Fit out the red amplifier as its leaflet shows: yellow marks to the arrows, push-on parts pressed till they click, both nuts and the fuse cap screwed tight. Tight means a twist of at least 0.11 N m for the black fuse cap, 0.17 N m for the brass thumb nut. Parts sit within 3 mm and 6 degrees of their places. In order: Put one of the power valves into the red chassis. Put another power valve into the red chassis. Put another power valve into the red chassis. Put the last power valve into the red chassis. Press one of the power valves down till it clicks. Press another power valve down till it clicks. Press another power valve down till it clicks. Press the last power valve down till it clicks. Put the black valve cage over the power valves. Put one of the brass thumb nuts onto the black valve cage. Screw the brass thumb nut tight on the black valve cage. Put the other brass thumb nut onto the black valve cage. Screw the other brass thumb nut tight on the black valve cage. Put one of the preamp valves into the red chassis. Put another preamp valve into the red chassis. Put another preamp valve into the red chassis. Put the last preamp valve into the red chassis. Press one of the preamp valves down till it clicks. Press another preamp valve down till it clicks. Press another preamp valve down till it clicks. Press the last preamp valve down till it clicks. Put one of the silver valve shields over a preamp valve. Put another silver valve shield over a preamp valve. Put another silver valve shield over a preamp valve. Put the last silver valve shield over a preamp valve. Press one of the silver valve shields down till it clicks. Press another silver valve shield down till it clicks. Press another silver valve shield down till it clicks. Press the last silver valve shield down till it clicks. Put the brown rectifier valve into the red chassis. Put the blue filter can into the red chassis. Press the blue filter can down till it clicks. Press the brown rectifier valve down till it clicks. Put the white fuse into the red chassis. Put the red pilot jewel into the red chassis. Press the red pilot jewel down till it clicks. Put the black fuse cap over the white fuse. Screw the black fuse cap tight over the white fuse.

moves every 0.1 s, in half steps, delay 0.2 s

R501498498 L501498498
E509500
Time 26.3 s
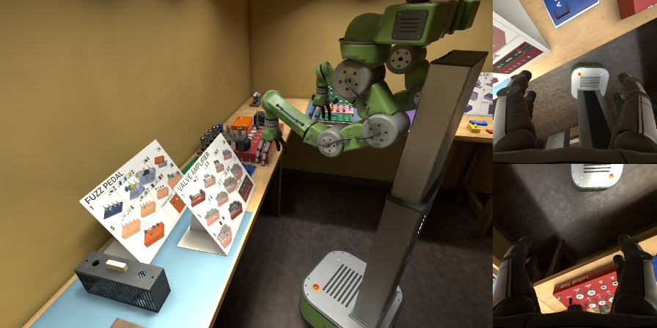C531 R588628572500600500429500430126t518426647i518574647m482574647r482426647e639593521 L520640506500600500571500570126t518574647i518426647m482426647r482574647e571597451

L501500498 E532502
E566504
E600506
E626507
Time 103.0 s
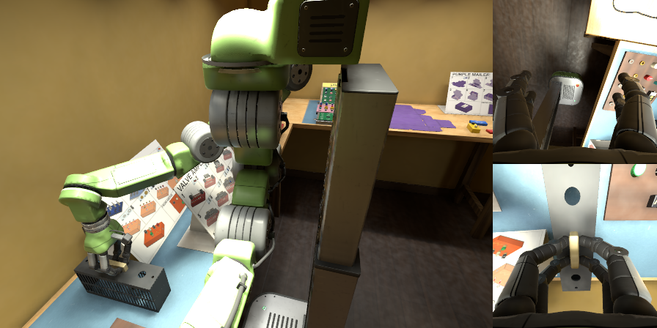C531 R400645369500600500472500404010t518486646i518512646m482513646r482487646e465574411 L478627265500600500402500518126t518574647i518426647m482426647r482574647e494586338

R503464501t500529481i500459469m500458468r500542468
R503440501t500528482m500458469r500542469
R503420501t500529482m500458468
R504404502500498500500t500530481i500457467m500457466r500543467
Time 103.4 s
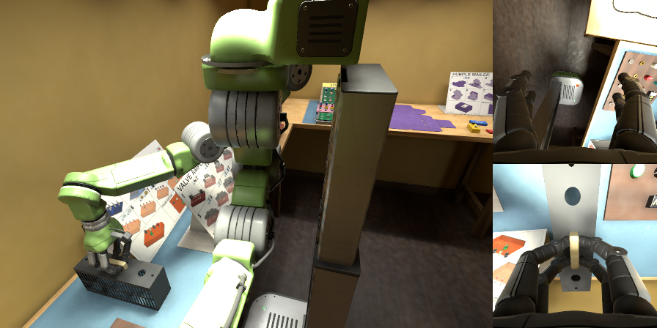C531 R401643369500600500472500404007t518488645i518511645m482511645r482488645e465574411 L478627265500600500402500518126t518574647i518426647m482426647r482574647e494586338

R504392502500494500500
R504386502500480500500
R503386501502460499500e491424494 Le499502498
R501386502502434499500
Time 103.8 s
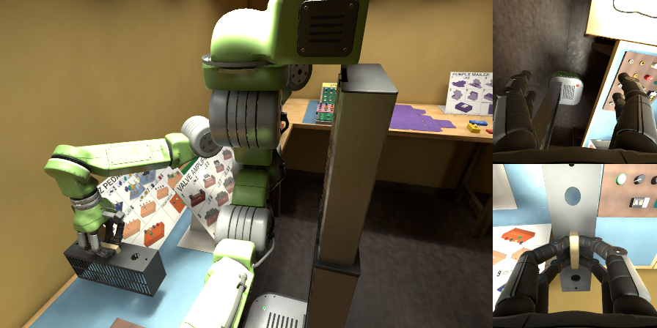C531 R401625369500600500474500404007t518488645i518511645m482511645r482488645e465569412 L478627265500600500402500518126t518574647i518426647m482426647r482574647e494586338

R502386503502414499500
R503386508500404500500
R501386513500402500500e492424498
R498388523500406500500
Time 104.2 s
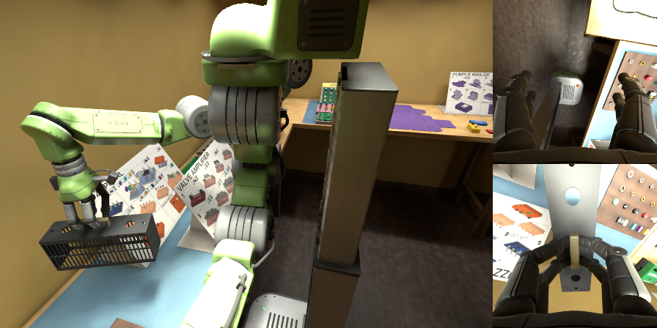C531 R400605369500600500508500400007t518488645i518511645m482511645r482488645e464553411 L478627265500600500402500518126t518574647i518426647m482426647r482574647e494586338

R494394532502410499500e488434508
R492402539500420500500e486438511 Le498502497
R492418539500434500500
R495438529501452502500e492458510
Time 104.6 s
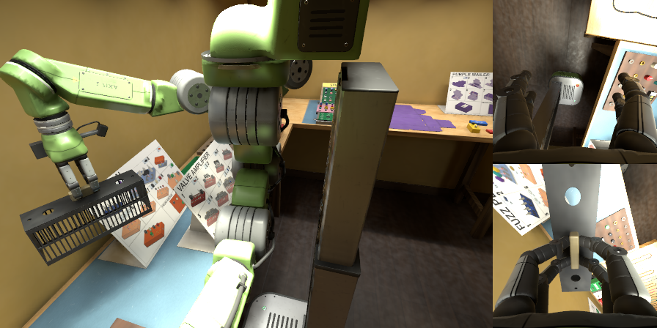C531 R399580373500600500575500434007t518488645i518511645m482511645r482488645e463538412 L478627265500600500402500518126t518574647i518426647m482426647r482574647e494586338

R499458520501468502500e493478504
R502476511500482500500e494488502 Le499502498
R504486507
hold
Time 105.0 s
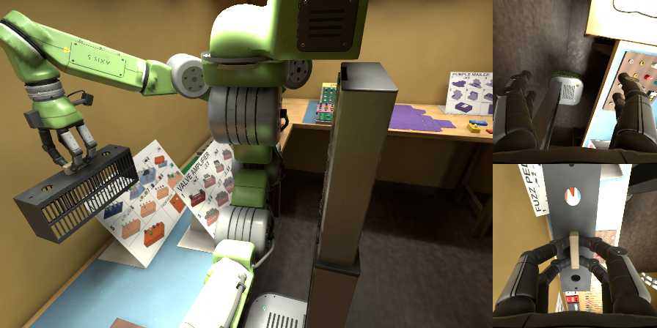C531 R397568378499600500593500464007t518488645i518511645m482511645r482488645e461530415 L478627265500600500402500518126t518574647i518426647m482426647r482574647e494587338

hold
R504496502
hold
hold
hold
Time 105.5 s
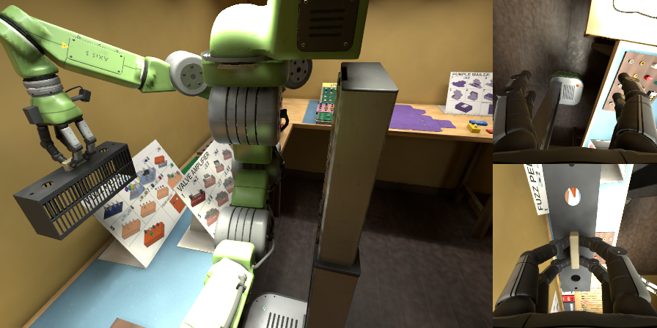C531 R397566379500600500595500469007t518488645i518511645m482511645r482488645e461529415 L478627265500600500402500518126t518574647i518426647m482426647r482574647e494587338

hold
hold
R507496503
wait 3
B499499500
B498494500
B496487500
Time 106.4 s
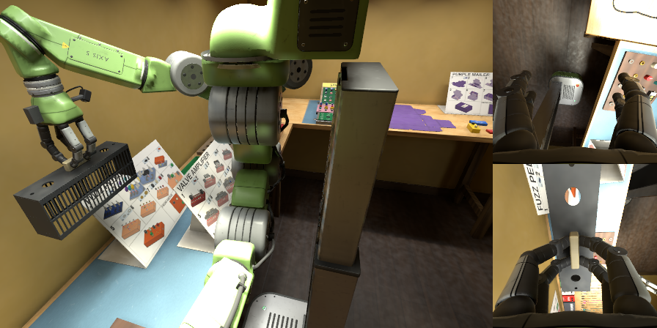C531 R397566379500600500595500469007t518488645i518511645m482511645r482488645e461529415 L478627265500600500402500518126t518574647i518426647m482426647r482574647e494587338

B493479500
B490473500
Ri500457466 B488466500
B486460500
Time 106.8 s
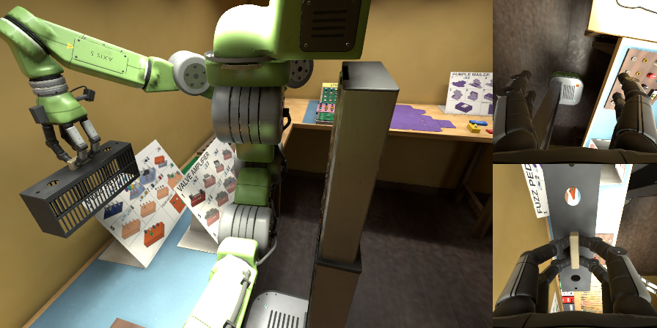C531 R399566382500600500595500469007t518488645i518511645m482511645r482488645e464529419 L480627268500600500402500518126t518574647i518426647m482426647r482574647e497587342

B484454500
B482449501
B480444501
B478440500
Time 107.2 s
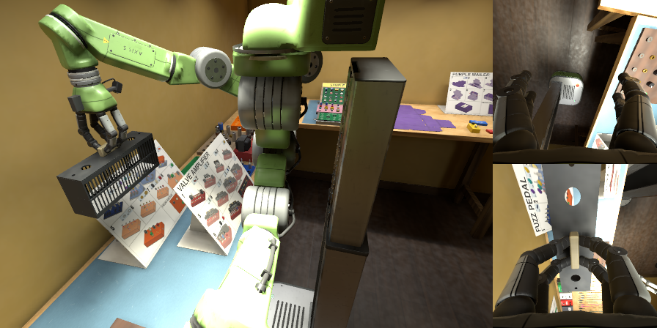C531 R410566397500600500595500469007t518488645i518511645m482511645r482488645e474529433 L491627283500600500402500518126t518574647i518426647m482426647r482574647e507587356

B477437500
B477434500
B476432500
B476430500
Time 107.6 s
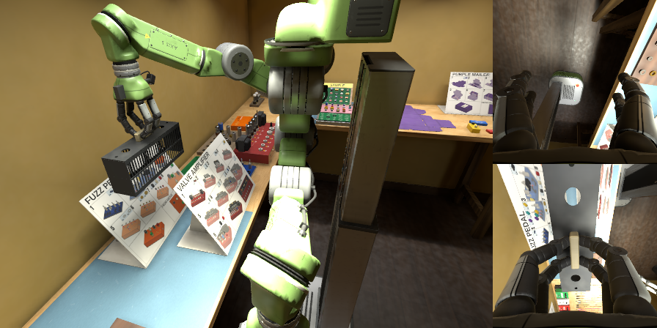C531 R426566418500600500595500469007t518488645i518511645m482511645r482488645e490529454 L507627304500600500402500518126t518574647i518426647m482426647r482574647e523587377

B475429501
B475430501
B475431500
B476432500
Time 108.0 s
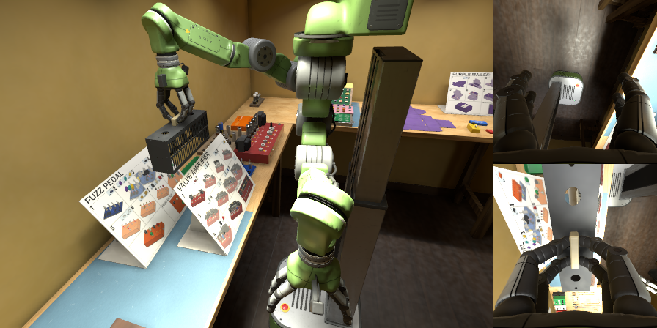C531 R445566443500600500595500470007t518488645i518511645m482511645r482488645e509529479 L526627329500600500402500518126t518574647i518426647m482426647r482574647e541587402

B477434500
B478438500
B479442500
B481445501
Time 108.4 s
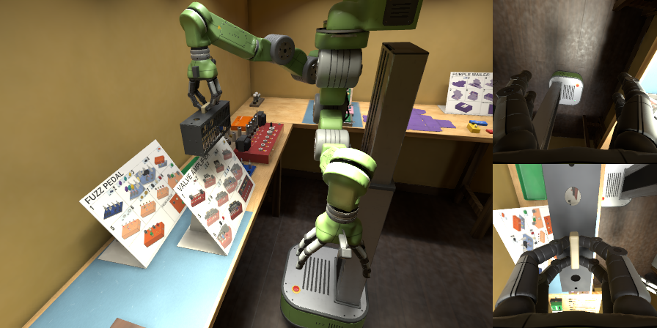C531 R463566467500600500595500470007t518488645i518511645m482511645r482488645e527529503 L545627354500600500402500518126t518574647i518426647m482426647r482574647e560587426

B483450501
B485456500
B486462500
B488467500
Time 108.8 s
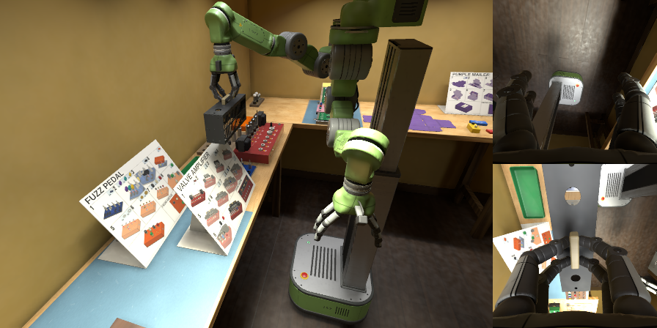C531 R476566485500600500595500470007t518488645i518511645m482511645r482488645e541529523 L558627372500600500402500518126t518574647i518426647m482426647r482574647e574587446

B491474500
B493481500
B496489500
Rt500529482i500456465m500456465r500544467 B498495500
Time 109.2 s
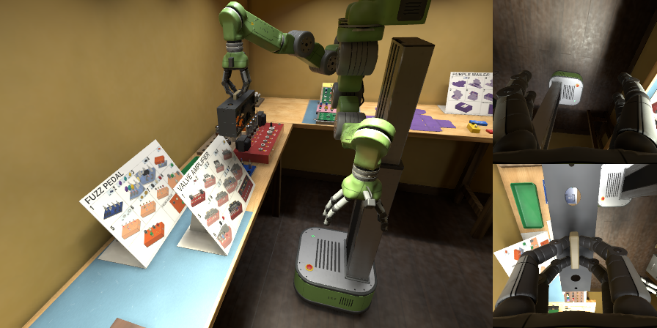C531 R486566498500600500595500470007t518488645i518511645m482511645r482488645e550529535 L568627385500600500402500518126t518574647i518426647m482426647r482574647e583587458

hold
hold
hold
hold
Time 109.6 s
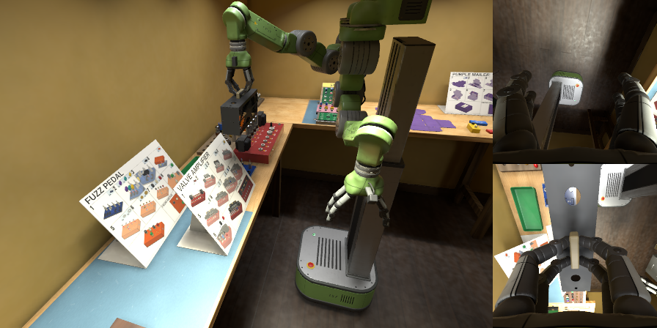C531 R489566502500600500595500470007t518488645i518511645m482511645r482488645e552529538 L570626389500600500402500518126t518574647i518426647m482426647r482574647e585587460

hold
hold
hold
hold
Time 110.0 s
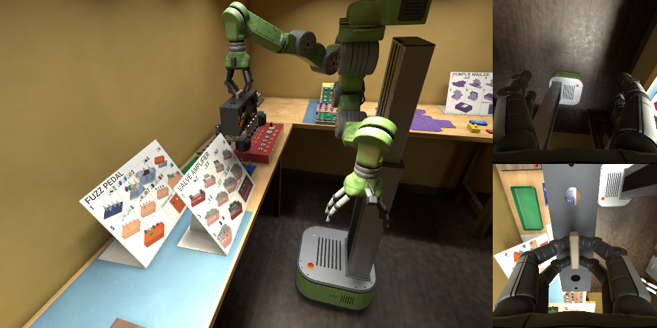C531 R488566501500600500595500470007t518488645i518511645m482511645r482488645e552529538 L570627388500600500402500518126t518574647i518426647m482426647r482574647e585587461

hold
hold
R506494520499504503500
R506496543498506504500
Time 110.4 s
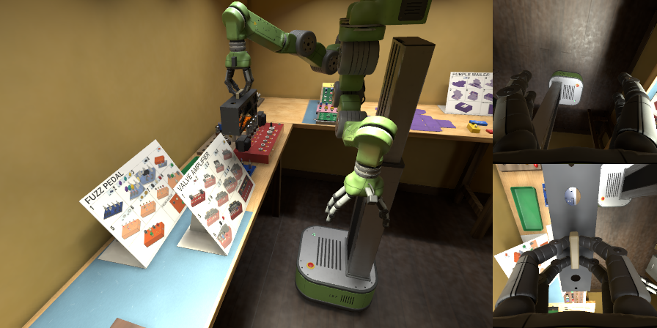C531 R489566502500600500595500470007t518488645i518511645m482511645r482488645e552529538 L570627388500600500402500518126t518574647i518426647m482426647r482574647e585587461

R507510571497508507500
R507526590497506507500
R508536602499498503500
R510538605500488500500e519550556
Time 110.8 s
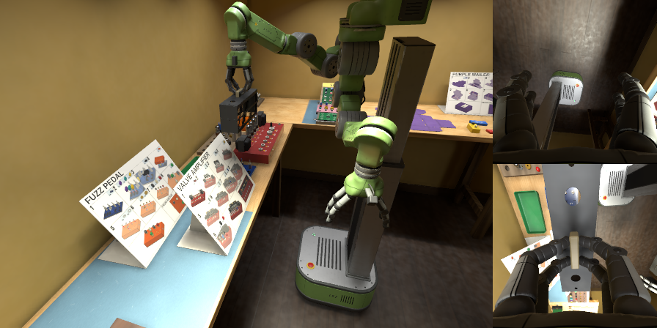C531 R489566509497600499594503466007t518488645i518511645m482511645r482488645e555533543 L570627388500600500402500518126t518574647i518426647m482426647r482574647e585587461

R513540606502476499500e523542554
R514538605502472499500e524534553
R515530606503476501500
R517532610
